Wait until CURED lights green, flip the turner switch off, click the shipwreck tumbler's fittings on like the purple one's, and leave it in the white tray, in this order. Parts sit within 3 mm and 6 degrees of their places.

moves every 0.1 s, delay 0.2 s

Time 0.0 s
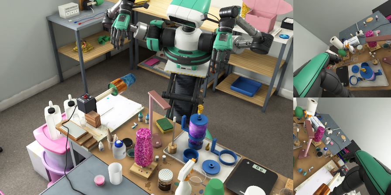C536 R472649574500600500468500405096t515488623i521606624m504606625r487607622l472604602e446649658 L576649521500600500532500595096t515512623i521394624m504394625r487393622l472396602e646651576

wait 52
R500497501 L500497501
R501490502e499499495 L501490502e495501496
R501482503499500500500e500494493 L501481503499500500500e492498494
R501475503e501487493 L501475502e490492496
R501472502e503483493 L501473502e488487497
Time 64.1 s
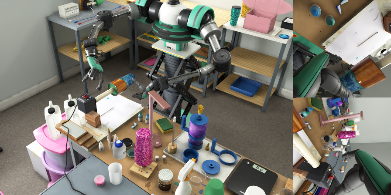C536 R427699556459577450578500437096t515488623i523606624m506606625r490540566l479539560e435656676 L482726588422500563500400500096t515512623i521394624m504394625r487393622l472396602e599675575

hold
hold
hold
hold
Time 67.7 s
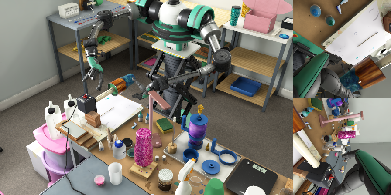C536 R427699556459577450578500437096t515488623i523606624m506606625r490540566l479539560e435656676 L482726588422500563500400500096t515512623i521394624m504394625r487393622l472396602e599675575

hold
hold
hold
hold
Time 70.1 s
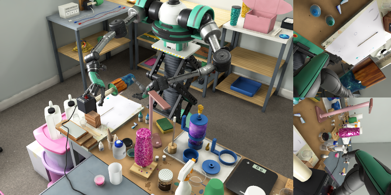C536 R430711538459577451577501437096t515485622i523606624m506606625r490540566l479539560e458662652 L482726588422500563500400500096t515512623i521394624m504394625r487393622l472396602e599675575

hold
Rt501507502
Rt501508502
hold
Rt501508503
hold
Rt501508502
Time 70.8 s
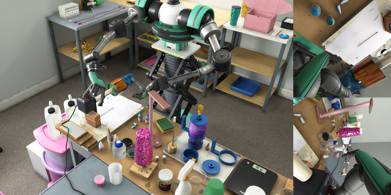C536 R430711538459577451577501437096t515486622i523606624m506606625r490540566l479539560e458662652 L482726588422500563500400500096t515512623i521394624m504394625r487393622l472396602e599675575

Rt501509502
R502499500t501504501i500491501m500494500
R501496501t500501501i500486501m500489500
R501492504i501486501m500488500 L500500499
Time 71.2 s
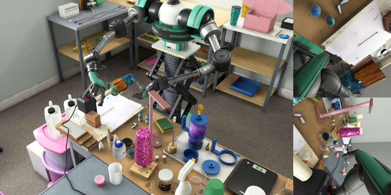C536 R430711538459577451577501437096t515487622i523605624m506606625r490540566l479539560e458662652 L482726588422500563500400500096t515512623i521394624m504394625r487393622l472396602e599675575

R501488508i501489500m500488500e478494516 L499499498
R503488515i500488500m500488500 L496499495
R506492522i500489500m500488500 L491499490
R510499528i500496500m500490500 L486499484
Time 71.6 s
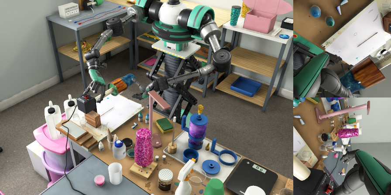C536 R431707540459576450577501437087t515488623i524588626m506592625r490540566l479539560e452661656 L481726587422500563500400500096t515512623i521394624m504394625r487393622l472396602e599675575

R513507534i500497500m500495500 L482499479
R515512537t500509503m500499500 L480499478
R515515538t500520504i499492499m500496499r500501498l500500498e479494535 L479499481e475501498
R513516533t500509501i500499500m500499500r500501500l500500499 L479499488e476500499
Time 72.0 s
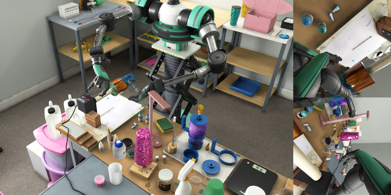C536 R435708552459576450577500437078t515488623i524580626m506581625r490540566l479539560e439659670 L475726580422500563500400500096t515512623i521394624m504394625r487393622l472396602e593677574

R509517525t500508499i500501500 L480500497e479500500
R503518514t500503498r500500501l500500501 L480500505
R498519504t500507499 L481500510
R494518496t500511500 L482500513
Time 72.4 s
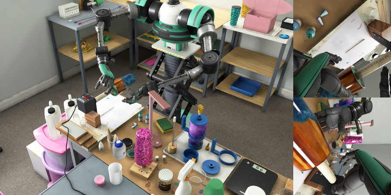C536 R439716565459576450578500437061t515503625i524579625m506580625r490541566l479539559e431658683 L465726577423500563500400500096t515512623i521394624m504394625r487393622l472396602e581678574

R493516491t500511500i500495500m500494499r500500499l501500499 L482500514
R493514491t500502500i500501500m501500500r500499500l501500500 L483499514
R495511493t500501500i500501500m501500500 L485499513
R496506496t500501500 L488500511
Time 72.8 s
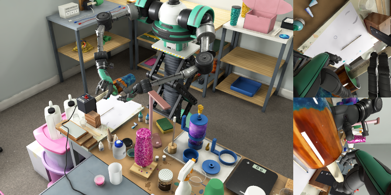C536 R437722563459577450578500437049t515513625i524577625m506577625r490541566l479539559e433662681 L458726582422500563500400500096t515512623i521394624m504394625r487393622l472396602e576679575

Rt500502500m500501500 L490500509
L494499506
L497499503
hold
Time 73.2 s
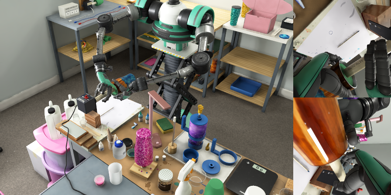C536 R436725561459577450578500437050t515514625i524579625m507579625r490540566l479539559e434664679 L454726586422500563500400500096t515512623i521394624m504394625r487393622l472396602e572679576

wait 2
Rt500505500i500495500m500495500 Lt500496501i500505501m500505500r500505500l500503502
hold
Rt500505500i500495500m500495500 Li500505501m500505500r500505500l500503502
Rt500505500i500495500m500495500 Lt500493500i500506500m500505500r500505500l500504502
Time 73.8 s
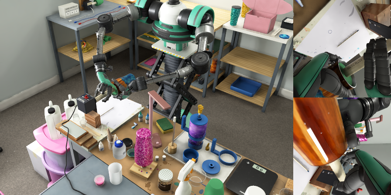C536 R436725561459577450578500437049t515515625i524578625m507578625r490540566l479539559e434664679 L453726586422500563500400500096t515511623i521395625m504395625r488394622l472396602e571679576

Rt500504500i500495500m500495500 Lm500505500r500505500
Rt500504500i500495500m500495500 Lt500494500i500504500m500505500r500505500l500503502
Rt500505500i500495500m500495500 Lt500501500i500505500m500505500r500505500
Rt500505500i500495500m500495500 Li500505500m500505500r500505500l500502501
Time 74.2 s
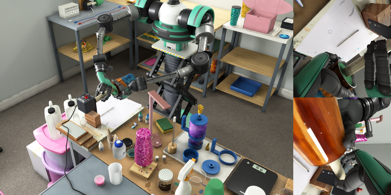C536 R436725561459577450578500437035t515521625i524571625m506571625r490540566l479539559e434664679 L453726586422500563500400500087t515504624i521404625m504402625r488401622l472401605e571679576

Rt499500500i500495500m500495500 Lm500505500r500505500l500505502
R501500499t500499500i500495500m500495500 Li500499500m500505500r500505500l500505502
Ri500495500m500495500 Li500499500m500505500r500505500l500505502
Ri500495500m500495500 Lm500505500r500501500l500499500
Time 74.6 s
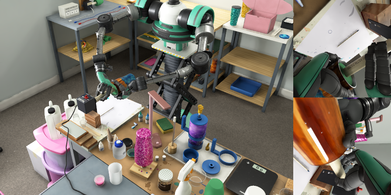C536 R435725561459577450578500437027t515524625i524565625m506565625r490540566l479539559e434664679 L453726586422500563500400500083t516506624i521409625m504408625r488407622l472405607e571679576

Ri500494500m500495500 Lt500486502i500506501m500503500r500501500l500501500
Ri500494500m500499500 Lt501459499i500520500m500509499r500505500l500502501
Ri500494500 Lt504436488i499532496m500516497r500508500l500504502
Rt500510498i499497498m500496498r500501500 L500499500500500500500t505431482i499535494m500520496r500511500l500506502
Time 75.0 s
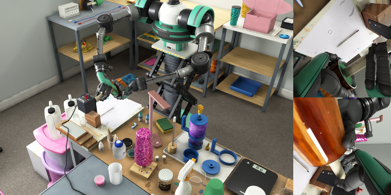C536 R436725561459577450578500437023t515521625i524559626m507561626r490540566l479539559e434664679 L453726586422500563500400500081t516505624i521408626m504410625r488409622l472407608e571679576

Rt501523494i498491496m499489495r500501498l500501498 Lt505433481i499537494m500522496l500506502
Rt502529492i497489495m499487494r500500497l500500497 Lr501512500
Rt502526492i498488495r500500497 Li500537494m501522496l501507502
Ri498488495m499487494r500500497l501500497 Lt504434482
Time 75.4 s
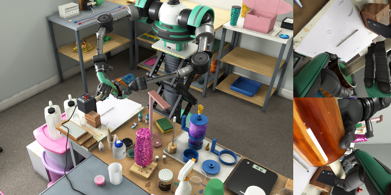C536 R436725561459577450578500437021t515523625i524558626m507560625r490540566l479539559e435665679 L453726586423500563501400501074t516499624i520411625m504411625r487409622l472407608e571679576

Rr500500497
Rr500500497l501501498 L501499500
Rr500500497l500500498 L502499501
L503499503
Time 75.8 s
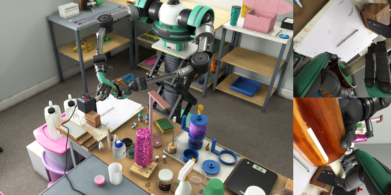C536 R436725561459577450578500437019t515524624i524557625m506560625r490540561l479539555e434665679 L453726587423500564501400501074t517501624i521411626m504411625r488410622l472408608e571679576

Rr500501497l500500498 L506499506
L509499510t501433481
Rt503528491i497486495m499485494l500501498 L513499515
Rt503532489i497485494m499484493r500501498 L517498518t502432480i498536494m500520496r500509500l500504501e517495496
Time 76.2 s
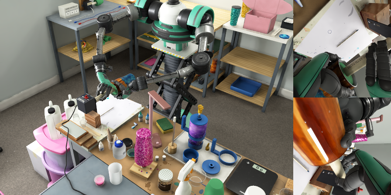C536 R435725561459577450578500437019t515524624i524557625m506560625r490540558l479540553e434664679 L453726587422500563502400502074t519500624i522411626m505411625r488410622l474408608e572679575

Rt503530490l500501499 L518499522e518494496
Rt502527492i497487495m500486494l500501499 L521500526
Rt502526492i497488495m500487494r499501499 L524500530
Rr499502499 L527499532
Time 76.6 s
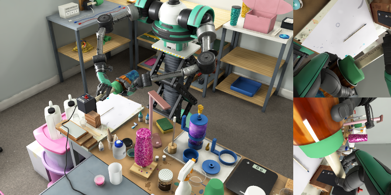C536 R436725561459577450578500437019t515524624i525556625m506559625r490542556l478541551e435665679 L461726596422500563501400501074t520500624i520411625m504411625r487411622l472409609e579678574

L526499532t500433481i500537494l503503501
L524499529
L519499524
L515499519e509494499
